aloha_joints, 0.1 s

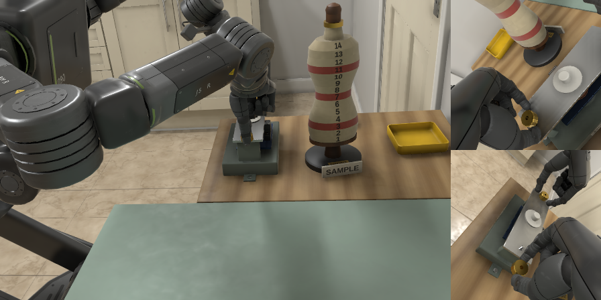R joints 98 48 -86 101 114 -64 -43, 477 -124 108, 0 0 -100, -1 100 0, 10, tips 16 29 125, 15 62 126, 6 45 63, -10 43 56, -22 42 51. L joints 120 35 -113 122 61 -60 80, 473 68 97, 0 1 -100, -95 32 1, 14, tips 15 -26 124, 15 -68 125, 6 -43 74, -10 -41 66, -21 -39 60. Torso joints 182. Base. Camera 560 -923 518, -14 87 -48, 99 10 -10
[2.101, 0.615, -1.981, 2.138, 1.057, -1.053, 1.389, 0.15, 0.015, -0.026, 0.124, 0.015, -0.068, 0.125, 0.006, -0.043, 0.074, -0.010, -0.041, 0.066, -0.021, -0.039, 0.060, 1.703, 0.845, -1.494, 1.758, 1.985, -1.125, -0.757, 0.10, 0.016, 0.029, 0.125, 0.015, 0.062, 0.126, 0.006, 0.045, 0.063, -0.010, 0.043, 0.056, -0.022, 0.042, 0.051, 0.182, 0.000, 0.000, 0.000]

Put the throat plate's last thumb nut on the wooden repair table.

[2.148, 0.688, -2.055, 2.081, 1.245, -0.746, 0.874, 0.12, 0.015, -0.030, 0.124, 0.015, -0.066, 0.125, 0.006, -0.043, 0.073, -0.010, -0.041, 0.066, -0.021, -0.039, 0.059, 1.706, 0.916, -1.534, 1.810, 1.923, -1.039, -0.640, 0.00, 0.016, 0.035, 0.123, 0.016, 0.055, 0.124, 0.006, 0.045, 0.065, -0.011, 0.043, 0.057, -0.021, 0.041, 0.053, 0.182, 0.000, 0.000, 0.001]
